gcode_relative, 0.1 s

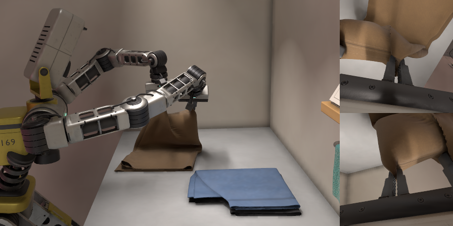R 592 113 964, 8 70 -71, -99 16 5, 5. L 480 144 951, 7 5 -100, -97 22 -6, 8. Base. Camera 237 -1463 1350, 16 96 -24, 98 -18 -4

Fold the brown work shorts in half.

T1 G91 G1 X-2.4 Y-3.4 Z-2.0 A0.7 B0.3 C0.3 S4.6
T2 G91 G1 X-1.2 Y-3.8 Z-1.0 A1.1 B-0.5 C0.1 S4.7
